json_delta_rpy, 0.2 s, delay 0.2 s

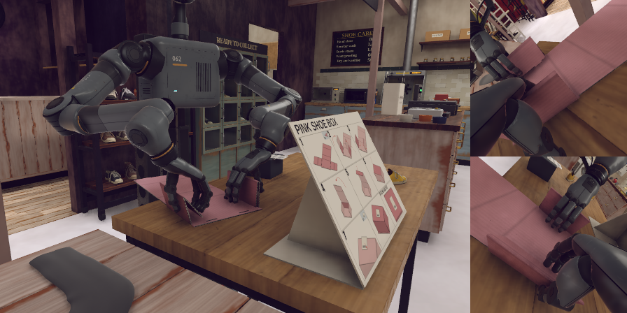R 489 -283 836, -1 -6 -100, 13 99 -6, 32, tips 17 29 122, 26 76 124, 6 78 124, -15 78 121. L 475 -57 820, 0 2 -100, 13 99 2, 96, tips 17 13 122, 29 -107 123, 6 -107 125, -18 -107 121. Base. Camera 1129 -695 1119, -73 66 -20, 67 74 1

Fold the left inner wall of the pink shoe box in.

{"right": {"position": {"x": -0.1, "y": 1.3, "z": -7.3}, "rotation": {"roll": -1.7, "pitch": 0.4, "yaw": -0.2}, "grip": 0.12, "thumb": {"thumb_x": 0.3, "thumb_y": 4.5, "thumb_z": -0.9}, "index": {"index_x": -0.2, "index_y": -2.7, "index_z": -0.6}, "middle": {"middle_x": 0.0, "middle_y": -2.7, "middle_z": -1.0}, "ring": {"ring_x": 0.1, "ring_y": -1.4, "ring_z": 0.0}}}
